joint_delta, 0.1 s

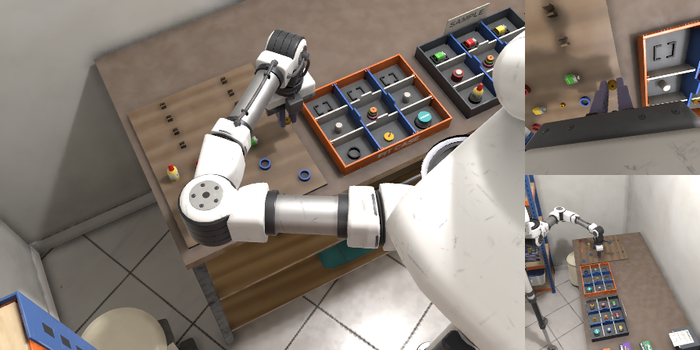R joints -51 87 95 117 -85 -87 -51, 673 -55 64, 1 0 -100, -25 -97 0, 16. Torso joints 649. Base. Camera 122 418 1085, 41 -29 -87, -65 -76 -5

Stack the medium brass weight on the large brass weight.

R528501487554490484419484 T502 B500500500
